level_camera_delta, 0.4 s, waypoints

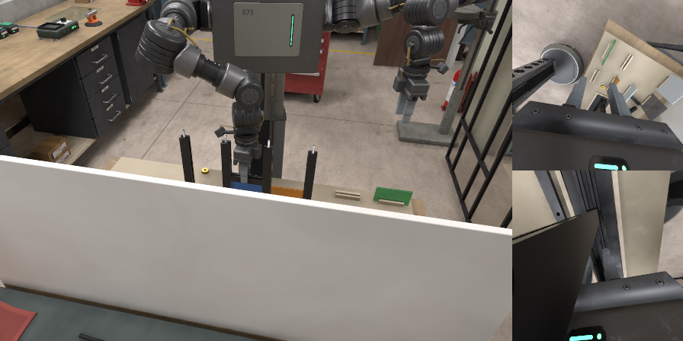R -24 723 893, -2 100 -7, 20 7 98, 19. L 431 538 957, 0 100 0, 4 0 -100, 40. Base. Camera 1722, 1 62 79, 100 -1 0

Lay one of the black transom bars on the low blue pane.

R500509500500500500481 L500500500 B500500500
